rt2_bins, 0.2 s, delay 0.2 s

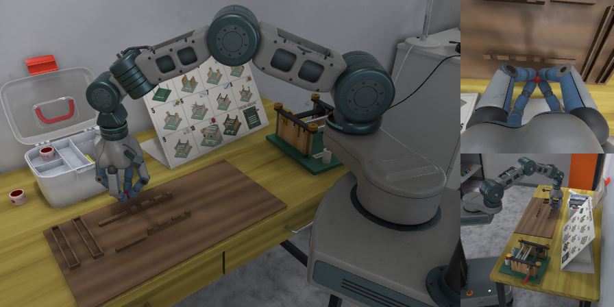R 638 124 55, 0 0 -100, 90 44 0, 13, tips 0 -16 156, 16 0 156, 0 16 156, -16 0 156. Base. Camera 33 637 624, 44 -73 -52, -86 -52 0

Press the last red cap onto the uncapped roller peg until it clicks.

0 103 97 139 129 129 137 254 128 128 128 128 128 128 128 128 128 128 128 128 128 128 128
